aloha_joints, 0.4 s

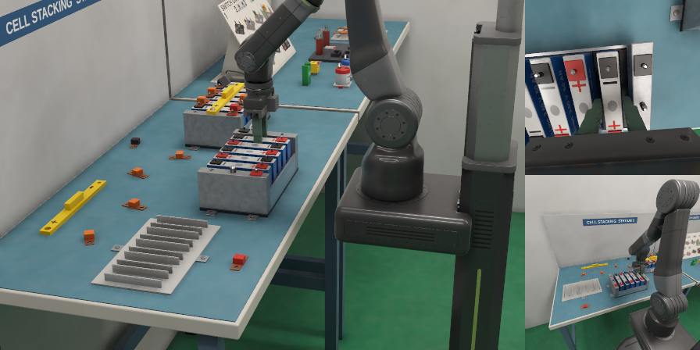R joints -1 23 114 0 43 1, 396 -59 100, 0 0 -100, 0 -100 0, 32. Torso joints 484. Base. Camera -181 1769 845, 27 -87 -40, -96 -29 -3
[-0.020, 0.399, 1.982, -0.001, 0.757, 0.021, 0.29, 0.484, 0.000, 0.000, 0.000]

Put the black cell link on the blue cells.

[0.013, 0.375, 1.834, -0.001, 0.928, -0.021, 0.33, 0.484, 0.000, 0.000, 0.000]
